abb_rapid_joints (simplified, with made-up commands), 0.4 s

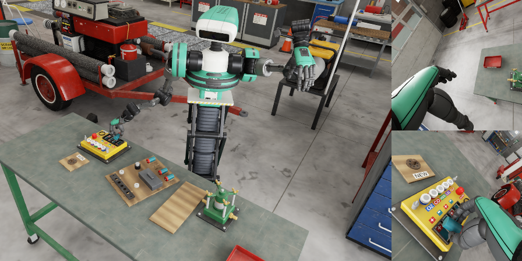R joints -17 13 32 116 -17 -100 76, 229 -539 102, 1 0 -100, -31 -95 0, 21, tips 14 28 124, 23 64 125, 6 64 125, -10 43 56, -22 42 51. L joints 106 39 -51 71 61 -108 27, 537 288 643, 0 0 -100, -99 -12 0, 96, tips 15 12 123, 21 -106 124, 4 -106 125, -13 -107 122, -28 -104 102. Torso joints 442. Base. Camera 1637 -149 1103, -83 4 -55, 0 100 7
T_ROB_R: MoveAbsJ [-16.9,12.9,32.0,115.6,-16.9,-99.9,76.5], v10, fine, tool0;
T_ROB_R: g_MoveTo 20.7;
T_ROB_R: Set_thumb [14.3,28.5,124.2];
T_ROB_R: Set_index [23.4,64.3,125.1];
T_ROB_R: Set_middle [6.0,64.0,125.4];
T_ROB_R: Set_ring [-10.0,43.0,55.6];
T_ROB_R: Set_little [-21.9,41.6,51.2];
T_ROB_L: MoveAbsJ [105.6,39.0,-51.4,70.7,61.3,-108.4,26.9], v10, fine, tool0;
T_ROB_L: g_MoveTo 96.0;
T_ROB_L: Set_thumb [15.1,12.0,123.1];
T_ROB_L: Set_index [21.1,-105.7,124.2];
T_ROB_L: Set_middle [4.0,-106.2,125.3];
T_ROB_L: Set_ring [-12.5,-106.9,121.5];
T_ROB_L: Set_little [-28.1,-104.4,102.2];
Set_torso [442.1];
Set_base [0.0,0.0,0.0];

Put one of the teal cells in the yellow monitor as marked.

T_ROB_R: MoveAbsJ [-11.5,12.4,34.8,107.9,-21.1,-103.6,83.8], v80, fine, tool0;
T_ROB_R: g_MoveTo 5.9;
T_ROB_R: Set_thumb [15.5,43.3,120.2];
T_ROB_R: Set_index [22.6,57.7,123.2];
T_ROB_R: Set_middle [5.7,56.2,122.6];
T_ROB_R: Set_ring [-10.2,43.3,55.4];
T_ROB_R: Set_little [-21.1,40.8,51.9];
T_ROB_L: MoveAbsJ [105.5,39.1,-51.3,70.9,61.4,-108.4,27.0], v10, fine, tool0;
